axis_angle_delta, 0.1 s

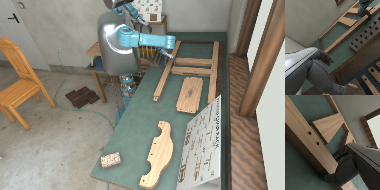R 395 -62 18, -14 -22 -96, 86 -51 -1, 38, tips 16 19 124, 21 72 125, 4 73 125. L 291 398 168, 0 0 -100, -91 42 0, 80, tips 15 0 124, 21 -95 125, 4 -95 125. Base. Camera 13 -1390 896, 6 76 -65, 97 -18 -13

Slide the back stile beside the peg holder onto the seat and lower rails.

right position: 0.5 -0.3 0.2; rotation: 0.00 0.01 1.00 0.5; gripper: 2.4; thumb: 0.6 4.3 -1.7; index: -0.1 -2.6 -0.9; middle: 0.0 -1.5 -0.5
left position: 0.0 0.0 0.0; gripper: 7.9; thumb: 0.0 0.0 0.0; middle: 0.0 0.1 0.0
base: 0.0 0.0 0.0
